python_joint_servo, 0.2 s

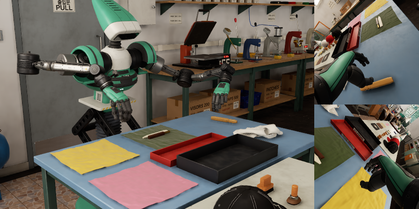R joints 54 100 -46 128 80 -52 27, 439 -336 147, 0 1 -100, 98 17 0, 40, tips 15 20 124, 21 74 126, 4 74 126, -12 75 122, -27 77 109. L joints 51 47 -25 83 89 -90 -59, 536 277 84, 1 -1 -100, -23 97 -2, 46, tips 15 -17 124, 24 -77 125, 6 -78 126, -10 -40 66, -21 -39 60. Torso joints 229. Base. Camera 1519 -1347 555, -64 73 -23, 76 65 -1
right.servo_j([0.944, 1.750, -0.804, 2.241, 1.401, -0.900, 0.468])
right.gripper.move(0.040)
right.move_thumb(0.015, 0.020, 0.124)
right.move_index(0.021, 0.074, 0.126)
right.move_middle(0.004, 0.074, 0.126)
right.move_ring(-0.012, 0.075, 0.122)
right.move_little(-0.027, 0.077, 0.109)
left.servo_j([0.883, 0.825, -0.443, 1.445, 1.549, -1.566, -1.035])
left.gripper.move(0.046)
left.move_thumb(0.015, -0.017, 0.124)
left.move_index(0.024, -0.077, 0.125)
left.move_middle(0.006, -0.078, 0.126)
left.move_ring(-0.010, -0.040, 0.066)
left.move_little(-0.021, -0.039, 0.060)
torso.move(0.229)
base.move(0.000, 0.000, 0.000)

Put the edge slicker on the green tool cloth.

right.move_middle(0.004, 0.075, 0.126)
right.move_little(-0.027, 0.076, 0.109)
left.servo_j([0.942, 0.804, -0.462, 1.319, 1.556, -1.627, -1.178])
left.move_index(0.024, -0.078, 0.126)
